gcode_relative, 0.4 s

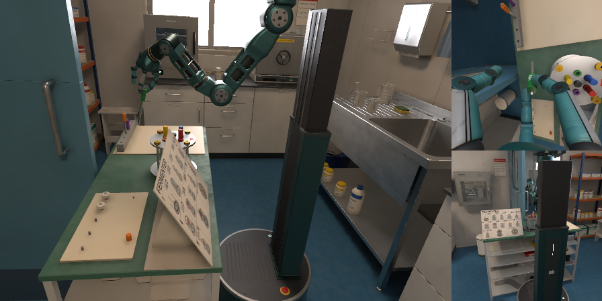R 595 -66 363, 32 -22 -92, -75 53 -39, 45, tips 0 -56 153, 16 9 156, -16 9 156. Base. Camera 323 1147 655, -7 -90 -43, -100 5 5

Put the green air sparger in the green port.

G91 G1 X-47.4 Y-2.3 Z6.6 A1.6 B2.0 C0.1 S30.1
